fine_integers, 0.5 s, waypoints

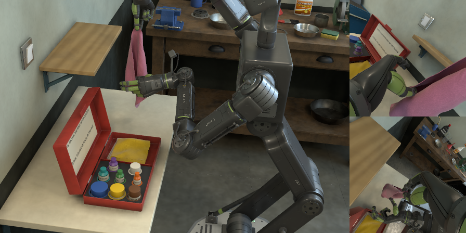R 502 -113 1254, 1 26 -97, -4 -97 -26, 0, tips 17 42 123, 25 53 125, 7 52 124, -10 43 56, -22 42 51. L 519 -38 1055, 83 -46 -31, -50 -87 -4, 68, tips 15 -5 124, 24 -88 125, 6 -88 125, -10 -40 66, -21 -39 60. Base. Camera 210 1626 1965, 6 -84 -53, -99 -10 5
50178,-11272,125432,-28819,610,-124,0,1681,4243,12271,2483,5298,12539,706,5198,12380,-988,4327,5623,-2191,4194,5134,51925,-3789,105545,22580,-6336,16548,6774,1483,-548,12393,2366,-8816,12531,640,-8829,12515,-1016,-3981,6642,-2116,-3873,5994,0,0,0

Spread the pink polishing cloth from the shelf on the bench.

50177,-11251,125433,-28832,609,-122,2,1770,5764,11592,2158,4260,12106,573,4538,12029,-1017,4270,5635,-2083,4144,5196,52555,-4097,104255,22580,-6343,16537,5802,1495,-1112,12410,2363,-8427,12530,673,-8466,12517,-977,-3999,6582,-2079,-3910,5951,0,-51,1
